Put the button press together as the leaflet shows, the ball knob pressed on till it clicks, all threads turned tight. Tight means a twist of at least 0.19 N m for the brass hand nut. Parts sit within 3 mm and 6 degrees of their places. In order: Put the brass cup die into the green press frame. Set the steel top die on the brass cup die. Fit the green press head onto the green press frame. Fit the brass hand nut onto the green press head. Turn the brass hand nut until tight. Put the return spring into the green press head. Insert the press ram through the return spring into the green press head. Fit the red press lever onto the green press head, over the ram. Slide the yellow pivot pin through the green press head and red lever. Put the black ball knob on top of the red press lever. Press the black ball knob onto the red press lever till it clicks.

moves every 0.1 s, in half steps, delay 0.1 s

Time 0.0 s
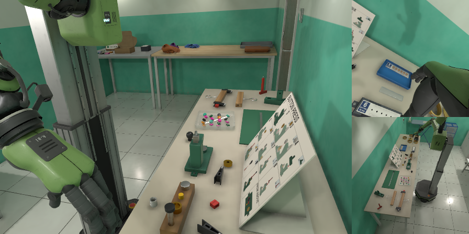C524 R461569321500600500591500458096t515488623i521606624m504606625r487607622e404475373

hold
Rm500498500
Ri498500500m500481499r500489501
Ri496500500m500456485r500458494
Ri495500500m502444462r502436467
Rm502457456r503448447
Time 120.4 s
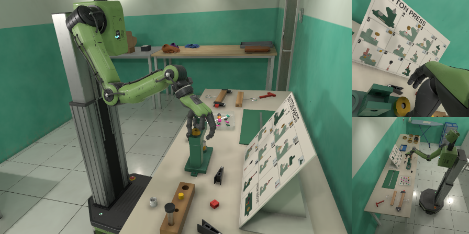C524 R517603445494600493578500437064t505505623i524584625m506584625r490541566e437579491

R539500504500492500500t511501501
R533500485500498500500t509505501
R521500470500504500500t504507501
R504500463500508500500t500509500
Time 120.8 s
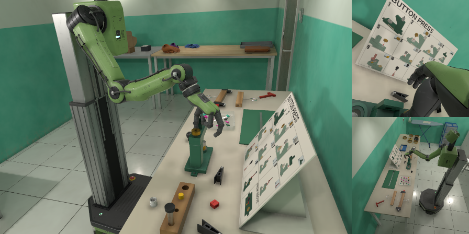C524 R524603445494600493580501441069t520500624i524584625m506584625r490541566e443575490

R488502465500510498500t496510500
R473502471498512500500t493509500
R462502478498510500500
R459504496500506502500t489498500
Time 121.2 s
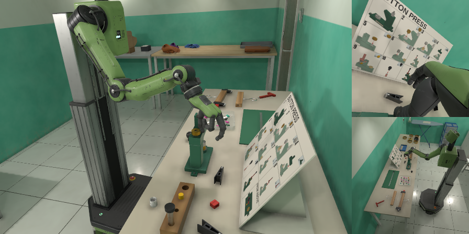C524 R522603439495600494575500434052t525517624i524584625m506584625r490541566e441575487

R463506516500502502500t488492500
R475506535500496502500t490487500
R493506545500490500500t495484501
R510504543500488500500t501484501
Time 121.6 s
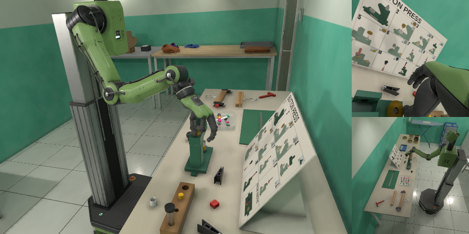C524 R516603441494600494575500434052t506517623i524584625m506584625r490541566e436578489

R524502534500486500500t508489501
R534500521500488500500t511495501
R539500504500492500500t511501501
R533500485500498500500t510506501
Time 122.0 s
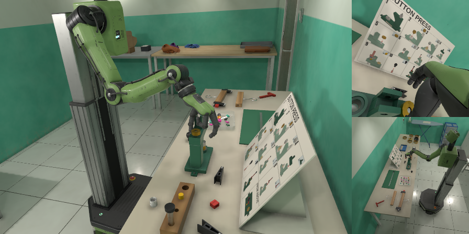C524 R521604447494600493580500440071t511498624i524584625m506584625r490541566e440577492

R521500472500504500500t505509501
R504500463500508500500t500511501
R488502463500510500500t497509500
R471502471498512500500t493508500
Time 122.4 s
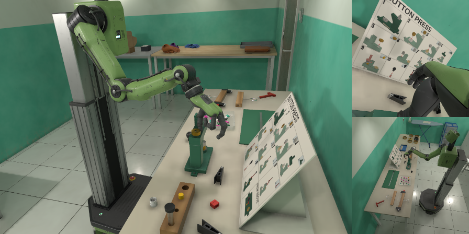C524 R525604442494600494578501438063t526506625i524584625m506584625r490541566e443574488

R462502478498510500500t490507500
R459504492498506502500t484505500
R462504506t478501501
R470506519498494502500t474496501
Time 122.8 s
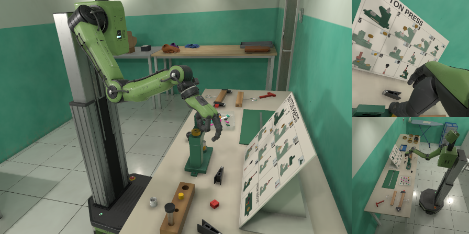C524 R520603440495600494573500432053t539516622i524584625m506584625r490541566e439576487

R481510534498488502500t471487502
R496510539498484504500t469480502
R506508536500484504500t469472502
R503508526500488504500t468466500
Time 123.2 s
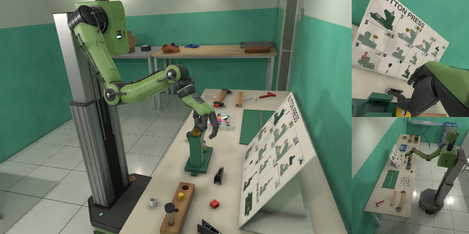C524 R520603444496600493577499436037t525533621i524584625m506584625r490541566e438578490

R494506517500492504500t468463497
Rt471460495
Rt473457494
R478506504t476455492
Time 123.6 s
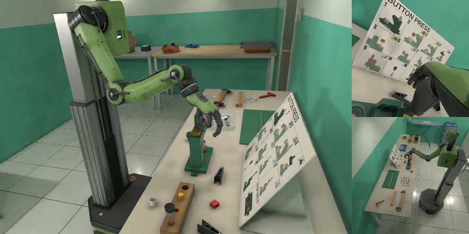C524 R523603447497600493579499439041t513528623i524584625m506584625r490541566e439578491

R488506503500496504500t478456492
R500508500500494504500t480458492
R501508490501496506500t482462492
R496508478500502504500t485468493
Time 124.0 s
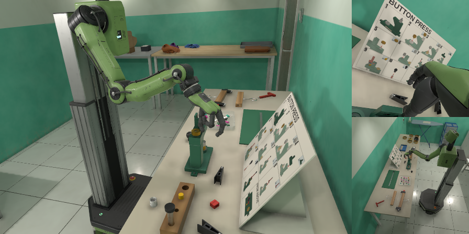C524 R526603446497600493580498440051t509518625i524584625m506584625r490541566e443576491

R485508469500506504500t487475493
R474508466500508504500t487482494
R461508472500508504500t484488494
R452508481498508502500t487491496
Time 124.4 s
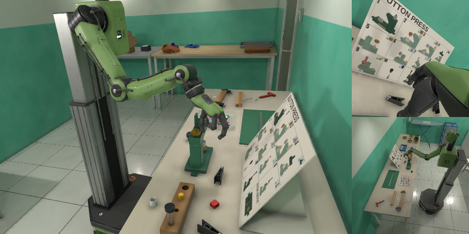C524 R525603440496600494576500435061t522509625i524584625m506584625r490541566e442574487

R450508499498504504500t480489496
R454512519t489484497
R478504536500494500500t498490498
R500502542500490500500t506504502
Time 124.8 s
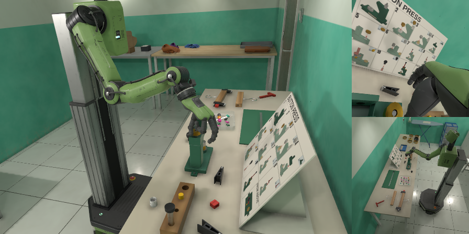C524 R516604440494600494574500432069t507500621i524584625m506584625r490541566e436578488

R518502538500486500500t506509503
R527500529500486500500t506509503
R532498515500488500500t505508502
R534498498500492500500t503509501
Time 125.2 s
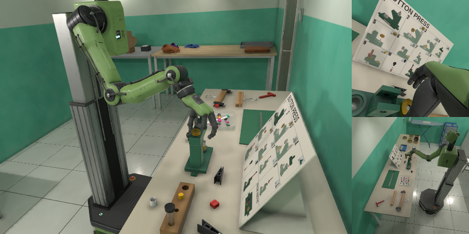C524 R519604447495600493580500439066t512503624i524584625m506584625r490541566e439578492

R532500483500498500500t504511501
R525500469500504500500t502514501
R506500459500508500500t499513500
R490500459500510500500t496508500
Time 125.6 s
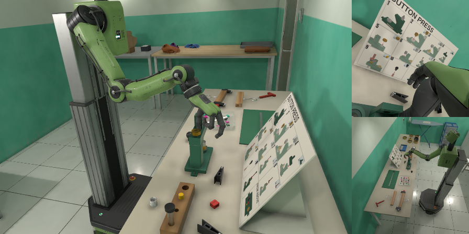C524 R525604444494600494580501440058t520511625i524584625m506584625r490541566e443575489

R473500471500512500500t494502499
R464500484500512498500t494498500
R462502500500508500500t495494500
R467504515t497489500
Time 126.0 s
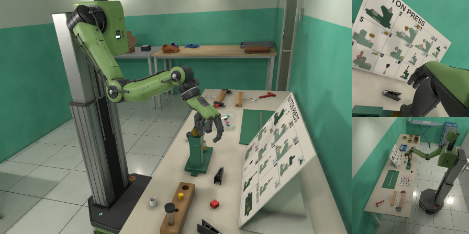C524 R520604438495600494574500433046t515523624i524584625m506584625r490541566e439576487

R475504531500498502500t498484501
R484504538500494500500t503482501
R484504536t507479501
R482500524t512484500
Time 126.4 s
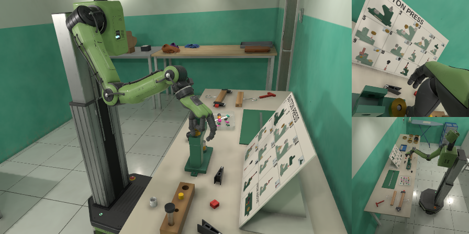C524 R515604443494600494576500435058t506511624i524584625m506584625r490541566e435579490

R487498507500502500500t507496500
Rt502504501
Rt499507501
hold
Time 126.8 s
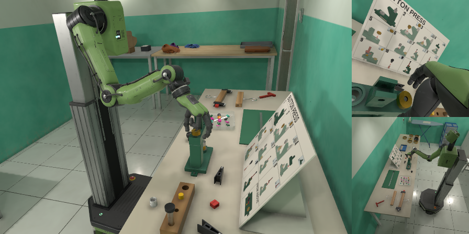C524 R514604445494600493576500434066t516504624i524584625m506584625r490541566e433580490

Ri500496500m500496500
R500500504498496500500t500504500i500495500m500495500
R500502504496490502500t500504500i500495500m500495500
R501502508492484505500t500504500i500496500m500496500
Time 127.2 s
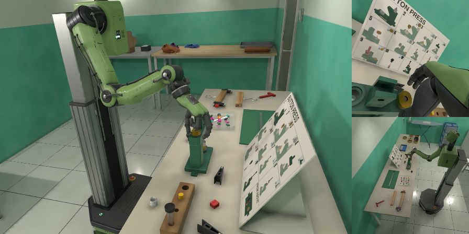C524 R514604446494600492577500436055t515510625i524580625m506581625r490541566e433580490

R501502510491480507500t500504500
R499502512491478507500t500504500
R499500514489478507500i500498500m500498500
R501498512488478505500t500511499i500494499m500494499r500500498
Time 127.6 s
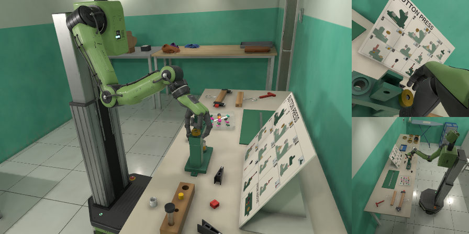C524 R513605447491599486584500446048t515514625i524578625m506578625r490541566e433581492

R501500510488480505500t500501500i501500500m501500500r500499500
R499502508490484505500i500502500m500502500r500500501
R501500506494488505500
R500498504496494502500
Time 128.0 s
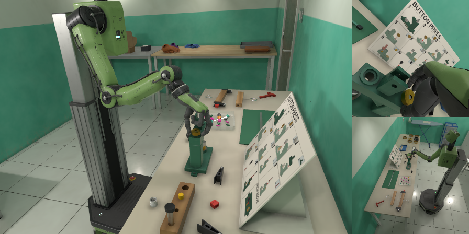C524 R513605449490597476591500459044t515518625i524577625m506577625r490540566e432583494

hold
R500500502500500500500
hold
Rt500505500i500496500m500496500
Ri500495500m500495500
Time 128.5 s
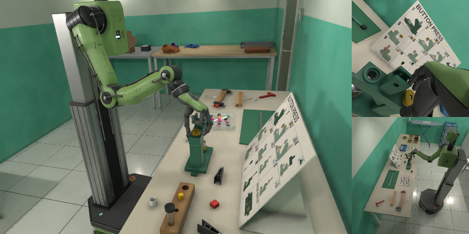C524 R513604449490596475592500461046t515517625i524577625m506578625r490541566e432583494

R500500500t500506500i500495500
Rt500505500i500495500m500495500
Rt500505500i500495500m500495500
Rt499500500i500495500m500495500
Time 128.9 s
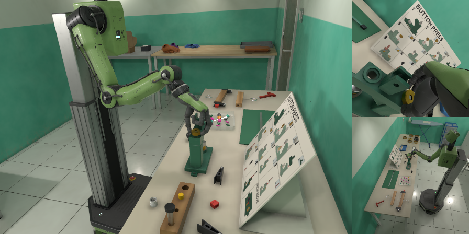C524 R513604449490596476592500461032t515523625i524570625m506570625r490541566e432583494

Ri500495500m500495500
Ri500495500m500495500
Ri500495500m501500500
Ri500497500m500501500
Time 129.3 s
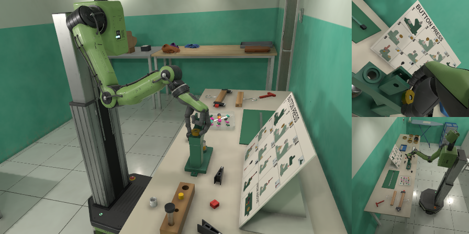C524 R514604449490596475592500461030t515521625i524565626m506567625r490541566e432583494

Rt501517496i499494498m500493497r500500498
Rt503531490i498488495m499486494r500500497
Rt503530490i498487495
Ri498485495m499487495r500500497
Rr500500497
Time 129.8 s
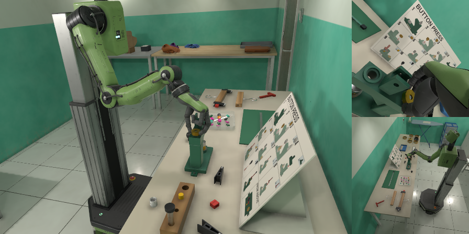C524 R513604449490596476592500461026t515525624i524565625m506566625r490541564e432583494

hold
Rm500487495r500500497
hold
R500500500502504500500r500501497
R500498500506508497500
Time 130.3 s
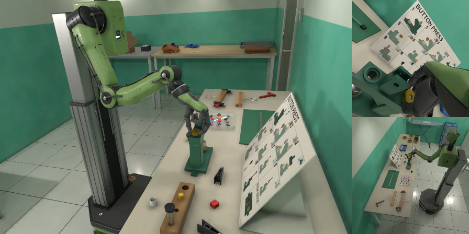C524 R513604449490596476592500461026t515525624i524565625m506566625r490541559e432583494

R500498498510514497500
R500498498512520495500r500501498
R500498496511522493500
R500498496511522493500t504531489i497484494m500485494
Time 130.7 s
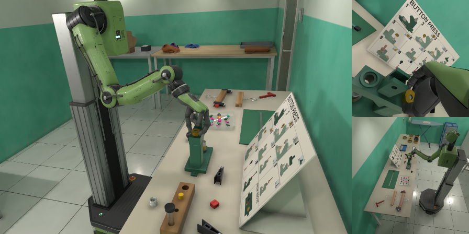C524 R513604449491598483587500451025t514525624i524564625m506566625r490542557e432582493

R498498496511522493500t505530490i497485495r500501499
R498498496511522493500t505531489
R498498496511522493500t506535486i498484494m499483493
R496500496511522491500t507538484i497483493m499481492
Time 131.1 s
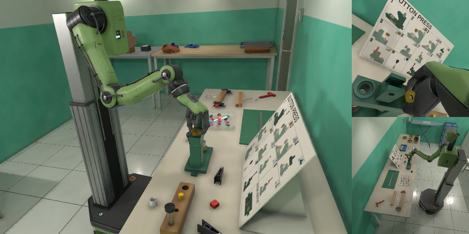C524 R514604449494599492580500439023t513526624i524562625m507566625r490543556e432582492

R496500496511522491500
R496500496511524491500
R494500497511524489500t510537484
R494500497509522489500
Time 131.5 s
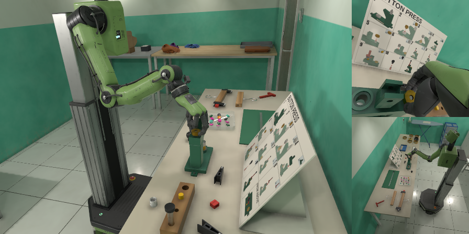C524 R514604449501600501567500426022t510526624i523561624m508566625r490543556e431582492

R491500495509522489500
R491500495509522489500t512537484m497479491
R491500495509522487500
R491500495509522487500
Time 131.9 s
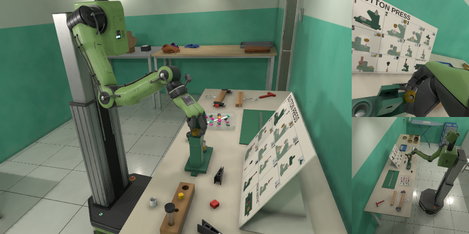C524 R514604449510599506556499417022t510527624i523561624m509567625r490543556e429582491

R491500495509518489500t514537484
R492500497505514493500
R492500497504508496500
hold
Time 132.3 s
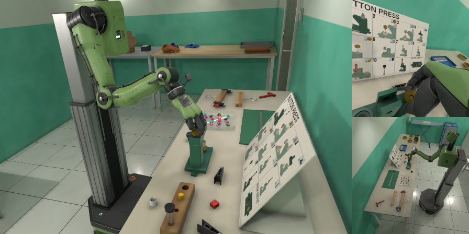C524 R514604449518598509547500412022t511527624i523561625m509567625r490543556e428583491

hold
Rt510529489i498488495m497483493
Rt504510498i499496499m499494498
Rt500499500i500501500m500501500
Rt500498500i500502500m501502500
Rt500497500i500503500m501502500
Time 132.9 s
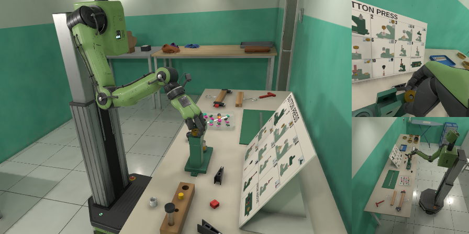C524 R514604449519598509546500411026t512525624i524563625m508569625r490543556e428583491

Rt500496500i499503500m500503500
Rt501489500i500513500m499511500r500498504
Rt502491500i499515500m498509500r500499505
Rm498506500r500499506
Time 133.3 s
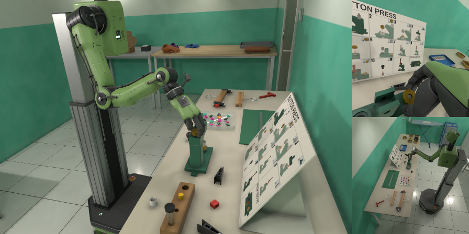C524 R513604449518598509546500411035t512521624i523569625m509573625r490543556e427583491

Rt502499500i500504500r500499506
Ri501499500
Rr500499504
Ri500498500
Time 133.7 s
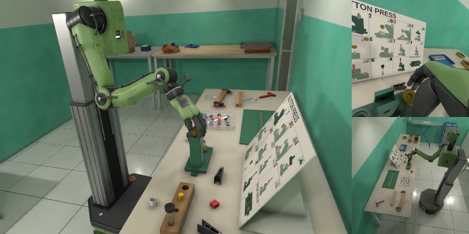C524 R513604449518598509546500411049t515515624i524580625m507579625r490541564e427583491

hold
hold
R498486500500502500500
R496468498500504500500
R494448497500506500500
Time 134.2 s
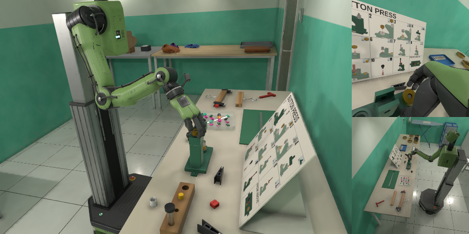C524 R513602449518598509545500411048t515515624i524578625m507579625r490540566e428583490

R489440493498506502500
R478452482495502507500
R464470467487496513500
R453498455482490520500
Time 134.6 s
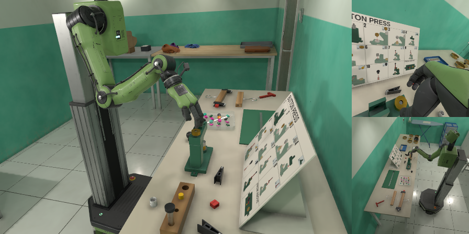C524 R509592446516599506543498410048t515515624i524578625m507579625r490540566e428580486

R446520447480486522500
R446532447478482524500
R444530447479480526500
R444526447479482526500
